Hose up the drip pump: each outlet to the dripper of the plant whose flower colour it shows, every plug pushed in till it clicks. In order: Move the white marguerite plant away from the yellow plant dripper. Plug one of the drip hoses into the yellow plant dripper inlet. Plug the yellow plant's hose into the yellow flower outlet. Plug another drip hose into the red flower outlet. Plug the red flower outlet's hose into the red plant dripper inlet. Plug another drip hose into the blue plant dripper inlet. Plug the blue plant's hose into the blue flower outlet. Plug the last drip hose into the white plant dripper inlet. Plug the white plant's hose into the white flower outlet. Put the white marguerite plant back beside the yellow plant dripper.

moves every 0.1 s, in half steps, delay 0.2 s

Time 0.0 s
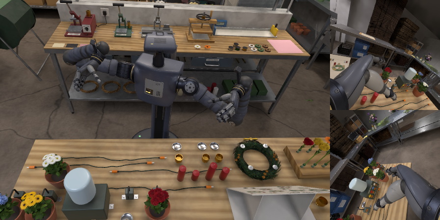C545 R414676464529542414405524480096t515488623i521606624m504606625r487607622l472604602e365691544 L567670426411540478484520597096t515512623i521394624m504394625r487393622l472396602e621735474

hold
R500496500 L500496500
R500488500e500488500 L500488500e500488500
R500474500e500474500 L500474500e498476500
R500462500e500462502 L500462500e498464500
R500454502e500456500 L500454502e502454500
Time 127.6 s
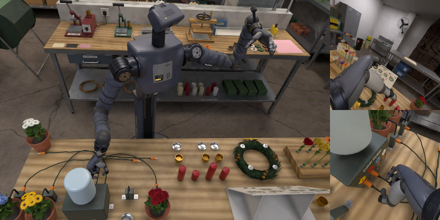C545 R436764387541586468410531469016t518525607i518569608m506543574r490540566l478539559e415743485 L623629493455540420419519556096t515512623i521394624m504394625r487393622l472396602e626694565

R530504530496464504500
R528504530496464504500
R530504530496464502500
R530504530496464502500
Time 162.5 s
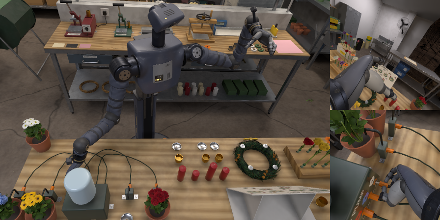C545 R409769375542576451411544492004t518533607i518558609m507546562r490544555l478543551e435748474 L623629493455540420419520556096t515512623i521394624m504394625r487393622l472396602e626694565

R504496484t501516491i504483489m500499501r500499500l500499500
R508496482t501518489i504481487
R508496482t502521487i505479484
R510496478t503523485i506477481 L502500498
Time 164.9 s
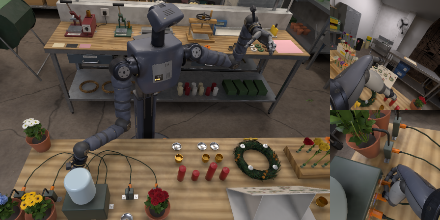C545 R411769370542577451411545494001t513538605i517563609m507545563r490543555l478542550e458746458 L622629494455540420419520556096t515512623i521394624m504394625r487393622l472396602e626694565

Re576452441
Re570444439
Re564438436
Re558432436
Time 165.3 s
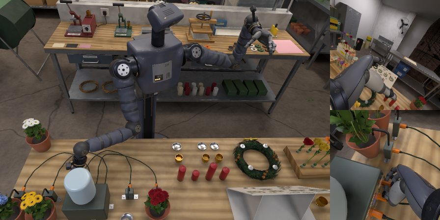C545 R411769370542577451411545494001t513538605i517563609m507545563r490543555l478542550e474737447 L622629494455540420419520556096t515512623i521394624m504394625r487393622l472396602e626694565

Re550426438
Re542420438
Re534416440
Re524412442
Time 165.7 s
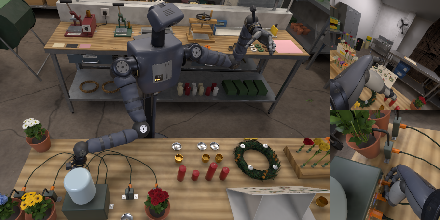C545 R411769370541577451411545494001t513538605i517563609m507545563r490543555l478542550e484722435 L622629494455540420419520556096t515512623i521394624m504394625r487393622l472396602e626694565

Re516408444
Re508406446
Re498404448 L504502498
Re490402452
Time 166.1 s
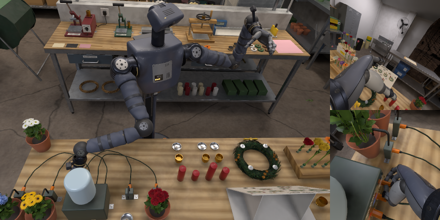C545 R411769370541577451411544494001t513538605i517563609m507545563r490543555l478542550e487705423 L622629494455540420419520556096t515512623i521394624m504394625r487393622l472396602e626694565

Re480400456
R512490482t506516490i506476485e472408462
R506494492t502506497i502491496e478446478
R500498500t500499500i500501500e488486492
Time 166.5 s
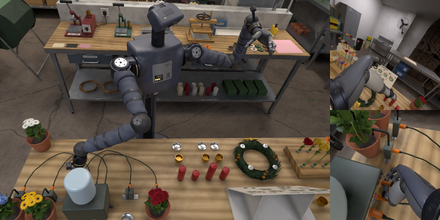C545 R411769370541577451411544494001t513538605i517563610m507545563r490543555l478542550e483686414 L622629494455540420419520556096t515512623i521394624m504394625r487393622l472396602e626694565

R500500502t500498500i500502500
Rt500497500i500504500
Rt500495501i500504500
R500502500t501487501i499511499m500499505r500498504l501499504 L498498498
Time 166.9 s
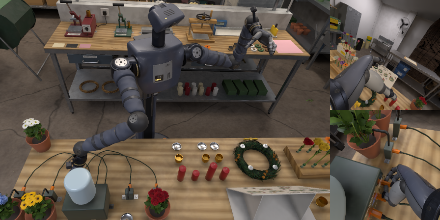C545 R411769370542576450411544492004t513536605i517565610m507545563r490543555l478542550e481684413 L623629493455540420419519556096t515512623i521394624m504394625r487393622l472396602e626694565

Rt500480504i497518502m500498507r500499503l500499503
R498498502t500482510i498521514m500498508r500498507l501498506
R494488508t501479516i499523515m499500506r500499504l500499503
R490478516t499473514i500520510m499501504 L500500502
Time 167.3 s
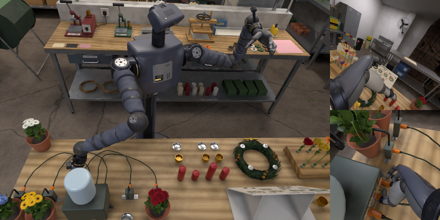C545 R411769371542576451411544492035t514516613i515587619m507543571r490541561l478540555e481685413 L623629493455540420419519556096t515512623i521394624m504394625r487393622l472396602e626694565

R482470530498502502500t502475507r500500502l500500502
R476466544496504504500t501485501i500507499m500500502r500500502e502486498
R470466562494506506500t501494499r500500502e496486496
R465470578490508508500r500500502l501500502e494500498
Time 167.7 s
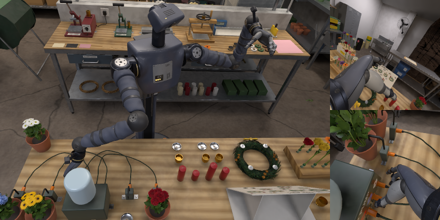C545 R407763376540576449410543493069t515490624i515604624m506544574r490540563l478539557e481682413 L623629493455540420419520556096t515512623i521394624m504394625r487393622l472396602e626694565

R461474590486510510500r500500502
R457478596486512512500
R457482598484514514500
R455484596484516514500
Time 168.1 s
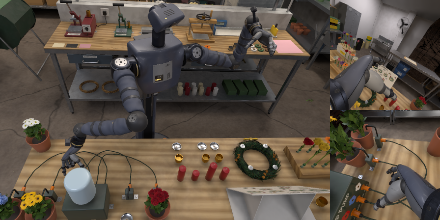C545 R399757395530574440407535496071t515488623i515605623m506543574r490540566l479539559e480686413 L623629493455540420419520556096t515512623i521394624m504394625r487393622l472396602e626694565

R455486596484516514500
R455486596482514514500e452556506
R453486598482514514500e446564510
R453488598482516514500e446572520
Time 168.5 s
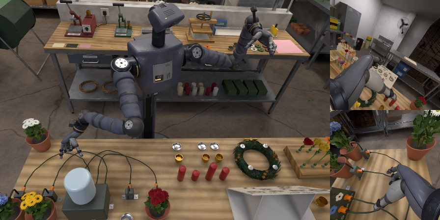C545 R389754415515568428403525503071t515488623i515605623m506543574r490540566l479539559e473698414 L623629493455540420419519556096t515512623i521394624m504394625r487393622l472396602e626694565

R453492596482518516500e442570524
R455492594480518516500e432560524
R455494590480516516500e440566534
R455498584482516516500e497608584
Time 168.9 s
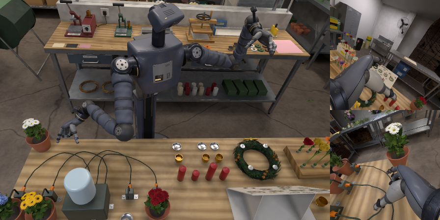C545 R377751438496557418402513514071t515488623i515605623m506543574r490540566l479539559e460712419 L623629493455540420419519556096t515512623i521394624m504394625r487393622l472396602e626694565

R455500584482518518500e549638638
R455500588480518518500e555628662
R445500580478518516500e521586634
R434504560480516514500e487548586
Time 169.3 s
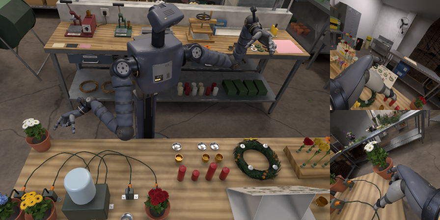C545 R368750454481545413403504523071t515488623i515605623m506543574r490540566l479539559e464737444 L623629493455540420419519556096t515512623i521394624m504394625r487393622l472396602e626694565

R428510529486514510500e468524540
R430512505492510508500e458510510
R438508492494506506500
R450506490496504504500
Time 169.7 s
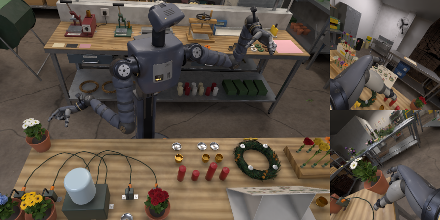C545 R351751462469533411405499532071t515488623i515605623m506543574r490540566l479539559e458745456 L623629493455540420419520556096t515512623i521394624m504394625r487393622l472396602e626694565

R462504492498504502500
R470504494
R482504496500502500500
R492502498
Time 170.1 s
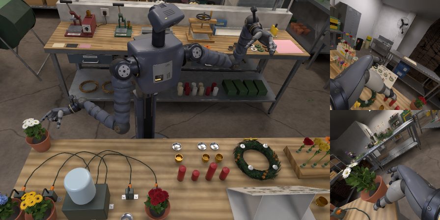C545 R343752460467531411406498534071t515488623i515605623m506543574r490540566l479539559e451745456 L623629493455540420419520556096t515512623i521394624m504394625r487393622l472396602e626694565

hold
hold
hold
hold
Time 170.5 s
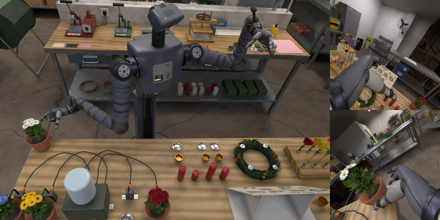C545 R343752460467531411406498534071t515488623i515605623m506543574r490540566l479539559e451745456 L623629493455540420419519556096t515512623i521394624m504394625r487393622l472396602e626694565

R500500500
Rt500499500i501502500
Rt501493497i502508497m499505512r500499505l500499501
Rt498485493i504517491m498525534r498509529l500500517
Rt501480486i505523484m498565538r496544548l497519540
Rt501482486i504515488m499579521r496579537l492561539
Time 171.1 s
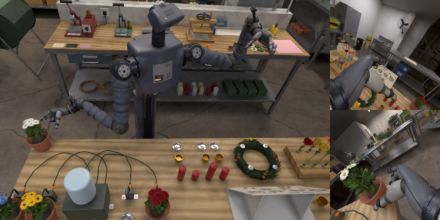C545 R343752460467531411406498534078t515484622i516610622m505545581r490540569l479539560e451745456 L623629493455540420419520556096t515512623i521394624m504394625r487393622l472396602e626694565

Rt500489489i503509491m500560502r498579511l488583510
Rt498495495r502546494l493565488
Rt500498498m500511495r502518493l499530482
Rr501509495l502507492
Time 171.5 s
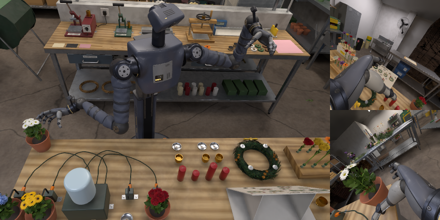C545 R343752460467531411406498534096t515465607i521629608m504623611r486618611l469607600e451745456 L623629493455540420419520556096t515512623i521394624m504394625r487393622l472396602e626694565

R498502492t501505505i500495505m500498504r500501501l502501499
R492508478500502500500t500505505m500496504
R486512462m500495504
R482516450500502498500t500502501m500499500e496484466
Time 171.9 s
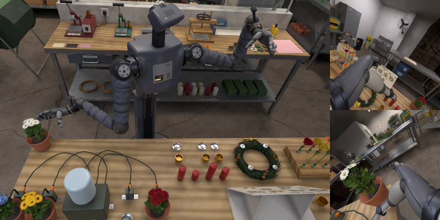C545 R343752459467531411406498535096t515466609i521628609m504628611r488628607l471621589e451744455 L623629493455540420419520556096t515512623i521394624m504394625r487393622l472396602e626694565

R480520444500502498500t500508504i500495502m500497501
R480520444498502498500t500501501i500498501m500499500
R482518450t500504502i500496502m500498501e504498498
R484514458t500508504i499494503m500497501e506504508
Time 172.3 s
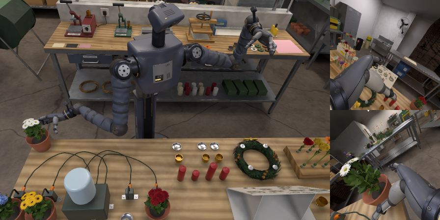C545 R338757447466530411407500536096t515472613i521622613m504624613r487625609l471621589e450741448 L623629493455540420419519556096t515512623i521394624m504394625r487393622l472396602e626694565

R488512468t500497499i500502499m500501500
R490508476t500498499i500502499r500495504l501495505
R492506484t499495498i500505498r500500501l500499500
Rt500497498i500502499m500501500r500501500l500501499
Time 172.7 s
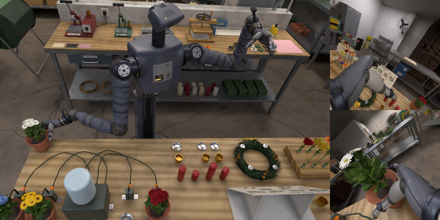C545 R336759439466530411407500536096t515472613i521622613m504624613r487624610l471620589e450741449 L623629493455540420419519556096t515512623i521394624m504394625r487393622l472396602e626694565

Rt500498498
Rt500499499r500501499
hold
Rt500501501
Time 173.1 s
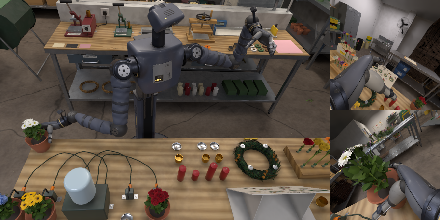C545 R335760438466530411407500536096t515468611i521624612m504625613r487625610l471621588e450741449 L623629493455540420419520556096t515512623i521394624m504394625r487393622l472396602e626694565

Rt500503502i500496503m500496503r500495504l501496504
Rt500505503i500495504m500495504r500494504l501495505
Ri500495504m500495504r500494504
Rt500499500i500495504m500495504r500494504l500496504
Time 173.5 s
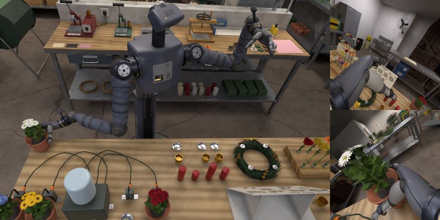C545 R335760438465530411407500536096t515471613i521621615m504622616r487621613l471618592e450741449 L623629493455540420419520556096t515512623i521394624m504394625r487393622l472396602e626694565

Rt500497498i500494503m500495503r500495503l500496504
Ri500499500m500495503r500495503l500495504
Rm500495503r500495503l500495504
Rm500495503r500496503l500496503
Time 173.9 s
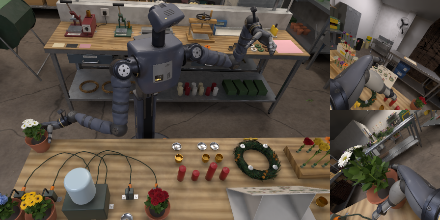C545 R335759439465530411407500536096t515469612i521616618m504616620r488615617l472612596e450741449 L623629493455540420419520556096t515512623i521394624m504394625r487393622l472396602e626694565

Rt500499500m500495503r500496503l500495503
Ri500501500m500495503r500495503l500495504
Rm500495503r500494502l500496503
Rm500495502r500494501l500497502
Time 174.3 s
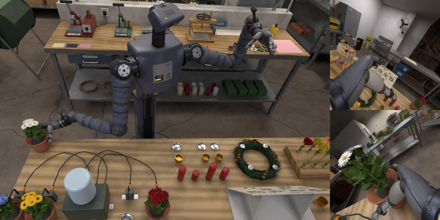C545 R335760438466530411407500536096t515468612i521618616m504610624r488610620l472606601e450741449 L623629493455540420419519556096t515512623i521394624m504394625r487393622l472396602e626694565

Rt500501500i500499501m500499500r500498500l500499501
Rt500509505i500494503m500497500r500502500l500501499
Rt500519510i500488505m500493501
Rt501526511i500484505m500490501
Rt501522507
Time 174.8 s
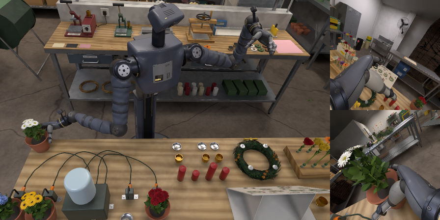C545 R335760439465530411407500536096t515473615i521616618m504607625r488607621l472604602e450741449 L623629493455540420419520556096t515512623i521394624m504394625r487393622l472396602e626694565

Rt502524506i500485506m500486501r500495500l501496502
Rt502523505i500485506m499483501r500493500l501495503
Rt500520504i500482507m499482501
Rt500519503i499479506
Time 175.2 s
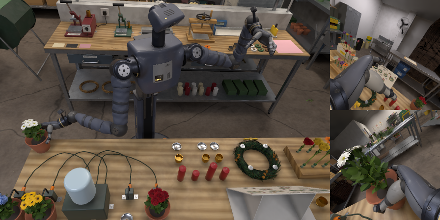C545 R335759438465530411407500536096t516486621i521612620m505605625r488605622l472603602e450741449 L623629493455540420419519556096t515512623i521394624m504394625r487393622l472396602e626694565

Rt499519503r500495501
hold
hold
Rt497518503i501481505r501495501
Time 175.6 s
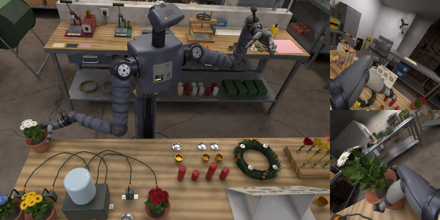C545 R335759438465530411407500536096t517487621i520611621m505603626r487601622l472600604e450741449 L623629493455540420419519556096t515512623i521394624m504394625r487393622l472396602e626694565

hold
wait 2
R498500500t495517502i501482506r501495501
R498492500
R498480500
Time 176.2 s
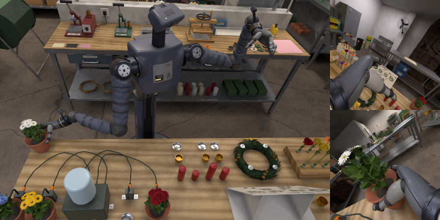C545 R335759438465530411407500536096t517487622i520613620m505604625r487602622l472600604e450741449 L623629493455540420419519556096t515512623i521394624m504394625r487393622l472396602e626694565

R498464500
R500448500t496515502i502476507
R502432502
R506422500e494482472
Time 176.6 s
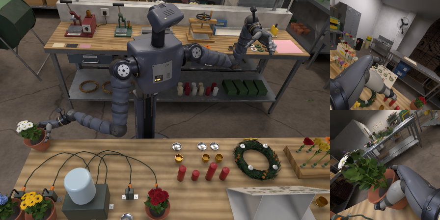C545 R335752438466531411407500536096t513489622i521614620m504605625r486605621l472600604e450740447 L622629493455540420419520556096t515512623i521394624m504394625r487393622l472396602e626694565

R518422486t499514502r502491502
R534432468
R552454452500498500500t500514502i500478507r502490502
R564474442500496502500
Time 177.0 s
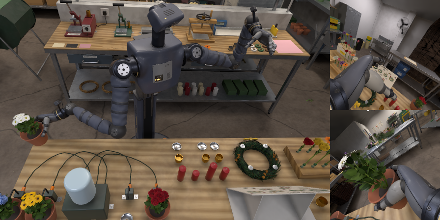C545 R338738435465531411407500536096t513487622i521613620m504605625r486605621l472600604e452735440 L622629493455540420419520556096t515512623i521394624m504394625r487393622l472396602e626694565

R568486438500496502500e574470475
R568488440t499514502i500476507e576466477
R566492440498496500500e576464483
R566496438e576464491
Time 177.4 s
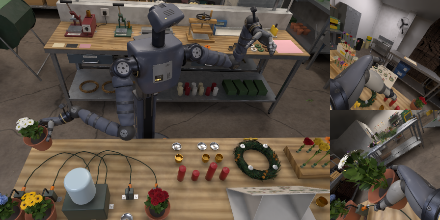C545 R354735421467531411406500535096t514487622i521614620m504605625r486605621l472600604e467729434 L623629493455540420419519556096t515512623i521394624m504394625r487393622l472396602e626694565

R568498438500496500500e574458493
R570498439500496500500e568438476
R568496440500496502500t500514502m499481501r503489502e558416462
R566496440498496500500e550408462 L502500502
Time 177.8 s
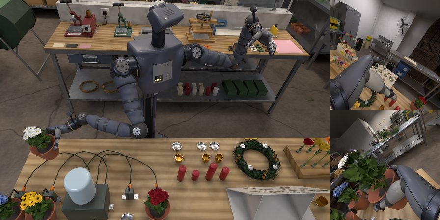C545 R367735409469531410405500532096t514487622i521614620m504605625r486605621l472600604e483719431 L623629493455540420419520556096t515512623i521394624m504394625r487393622l472396602e626694565

R562498444498496500500e542414472
R556498448500496500500e536424482
R550498456e530434488
R544498462500498500500e526448494
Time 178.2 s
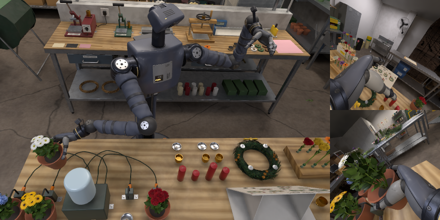C545 R382735395471531409405500530096t515487622i520614620m504605626r487604621l472600604e493700424 L623629493455540420419520556096t515512623i521394624m504394625r487393622l472396602e626694565

R538498466e518458496
R532496472500496500500e512460494
R524496480e506468494
R516496486e504476496
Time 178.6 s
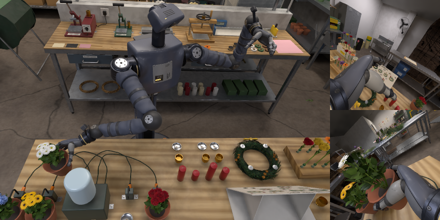C545 R389735388473531409404500528096t515487622i520614620m504605626r487604621l472600604e498690423 L623629493455540420419519556096t515512623i521394624m504394625r487393622l472396602e626694565

R510498494e500488498
R504496498
hold
hold
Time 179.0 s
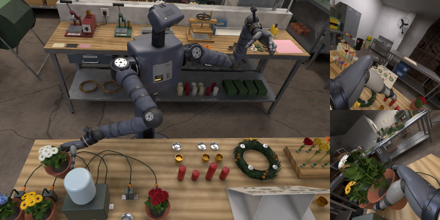C545 R391735386473531409404500528096t515487622i520614620m504605626r486604621l472600604e498687423 L623629493455540420419519556096t515512623i521394624m504394625r487393622l472396602e626694565

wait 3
R500496504t497514502i500476507r503489503
hold
hold
R502496502r503491502
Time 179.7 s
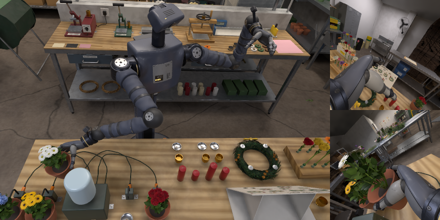C545 R391735387473531409404500528096t515486622i520614620m504605626r487604622l472600604e498687423 L623629493455540420419520556096t515512623i521394624m504394625r487393622l472396602e626694565

hold
R502498502498500500500
R502506504496500502500e500508502
R504516504494500502500e496514502
R504526506492500504500e494520502
R504534508490500504500e488524500
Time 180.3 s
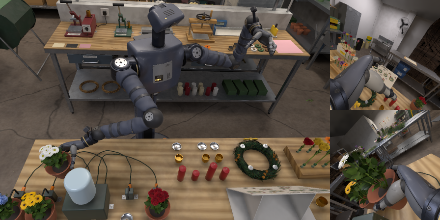C545 R391736387473529408404500528096t514486622i520614620m504605626r487604622l472600604e498689423 L623629493455540420419520556096t515512623i521394624m504394625r487393622l472396602e626694565

R504542508490500504500e484526498
R506548506490500504500e476526494
R504548506e474522492
R500544504496500502500e470514488
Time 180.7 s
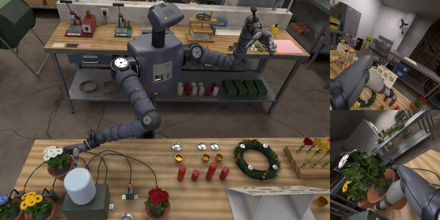C545 R392744388472522406404499528096t514486622i520614620m504605626r487604622l472600604e494694423 L623629493455540420419520556096t515512623i521394624m504394625r487393622l472396602e626694565

R500538502e466510486
R498534502498500500500e476514492
R498528502e490522504
R498520502t499515502i501475507r503492502e496526510
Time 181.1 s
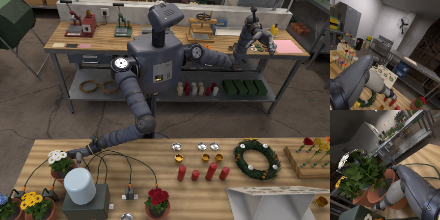C545 R392754388472519406404498528096t514486622i520614620m504605626r487604622l472600604e488698420 L623629493455540420419520556096t515512623i521394624m504394625r487393622l472396602e626694565

R498514502e500520510
R498510502e498514506
Re498506502
Rt499515502i501477507
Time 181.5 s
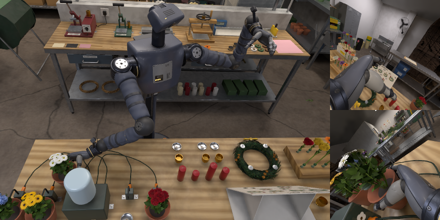C545 R391759389472519406404499528096t514487622i520614620m504605626r487605622l472600604e488702422 L623629493455540420419519556096t515512623i521394624m504394625r487393622l472396602e626694565

hold
hold
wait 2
R502498500
Rt497515502r502493502
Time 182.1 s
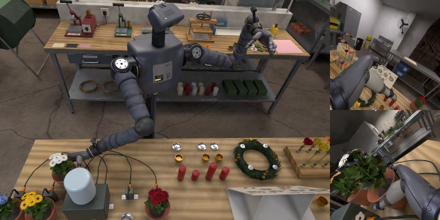C545 R391759388472519406404498528096t515487622i520614619m504605626r487605622l472600604e488702422 L623629493455540420419520556096t515512623i521394624m504394625r487393622l472396602e626694565

hold
R500500500
hold
Rt499512502i501482506m499486501r502495501
R500500500t499504501i500494503m500495501r501498500
R502498500t500499500i500501500m500501500r500501500l500501499
Rt500498500i500501499m500502499r500502499l500502499
Rt500498500i500501499m499503498r500503498l500504498
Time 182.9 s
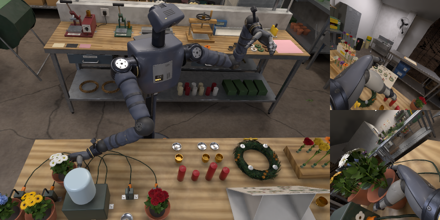C545 R392759388472519406404498528096t515486622i520617619m504606626r487606622l472600604e488702422 L623629493455540420419520556096t515512623i521394624m504394625r487393622l472396602e626694565

Rt501500500i500502498m499504497r500504498l500505497
Rt502493495i501509491m500512491r501509494l500511492
Rt504483488i502513487m500517487r501517488l497519483
R500500500500500500500t500480482i501510490m500513489r500520485l497517485
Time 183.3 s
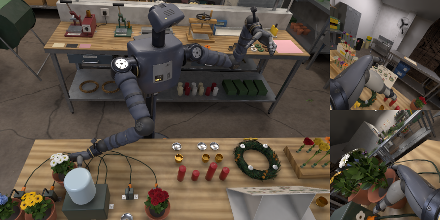C545 R392759388472519406404498528096t514481620i520619616m504610623r487610620l472605602e488702422 L623629493455540420419519556096t515512623i521394624m504394625r487393622l472396602e626694565

Rt499488488i501505496m500512491l498511489
Rt498494494i500500501r500507494l499505495
Rt500499499
R500500502
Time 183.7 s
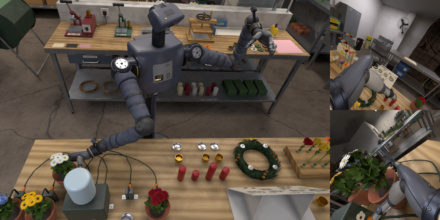C545 R392759388472519406404498528096t515463605i521631606m504629609r487630605l470624585e488702422 L623629493455540420419520556096t515512623i521394624m504394625r487393622l472396602e626694565

R502496512e498494496
R506492522e498486492
R510486534e498480490
R514480546e506484496
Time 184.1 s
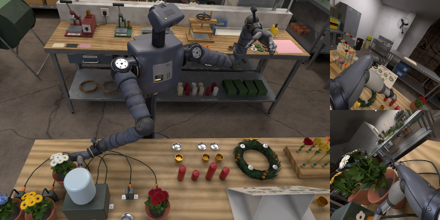C545 R392758390472519406404498528096t515463606i521630607m504630608r488631604l469625583e488701422 L623629493455540420419519556096t515512623i521394624m504394625r487393622l472396602e626694565

R516468556
R518458560
R518448562e540490520
R518440558e542488522
